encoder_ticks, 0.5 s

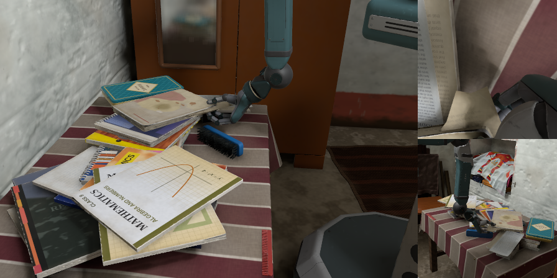R joints -33 79 106 -54 -170, 528 280 644, 89 45 -8, -13 8 -99, 10, tips 16 35 124, 24 59 126, 5 62 125. Torso joints 618. Camera -323 965 1122, 69 -55 -47, -62 -78 0
1672,2943,3255,1435,113,10,16,35,124,24,59,126,5,62,125,618

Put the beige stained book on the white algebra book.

1675,2942,3256,1435,111,0,19,65,110,19,36,116,5,53,121,619
